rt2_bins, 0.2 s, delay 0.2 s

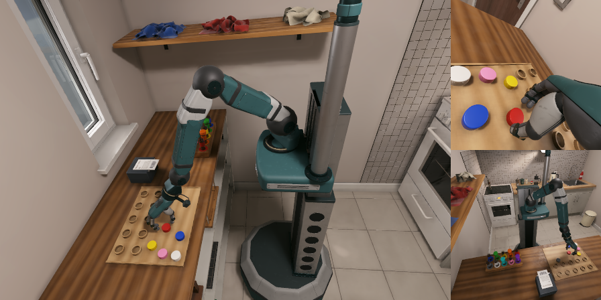R 519 277 46, 0 0 -100, 87 49 0, 45, tips 15 17 125, 21 76 126, 4 77 126. Base. Camera 118 817 870, 16 -76 -62, -99 -13 -10

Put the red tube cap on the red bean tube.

0 128 128 122 128 128 128 137 128 128 128 128 128 128 128 128 128 128 128 128
